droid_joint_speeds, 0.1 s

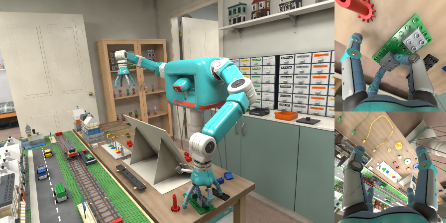R joints 75 101 -55 122 113 -96 -48, 333 -397 1153, 0 1 -100, 0 100 1, 126, tips 0 -73 123, 72 0 123, 0 72 123, -72 0 123. L joints 50 63 -75 56 -84 60 -100, 479 541 789, 1 -2 -100, -18 -98 2, 25, tips 0 19 122, 76 0 121, 0 -19 122, -76 0 121. Torso joints 501. Base. Camera 928 1028 1269, -54 -81 -22, -82 57 -8

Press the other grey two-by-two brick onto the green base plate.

[0.00, -0.01, 0.00, 0.00, 0.00, 0.00, 0.01, 0.00, 0.000, 0.000, 0.000, 0.000, 0.000, 0.000, 0.000, 0.000, 0.000, 0.000, 0.000, 0.000, -0.03, -0.07, 0.00, -0.10, 0.01, -0.03, -0.05, 0.92, 0.000, 0.000, 0.000, 0.000, 0.000, 0.000, 0.000, 0.000, 0.000, 0.000, 0.000, 0.000, 0.000, 0.000, 0.000, 0.00]
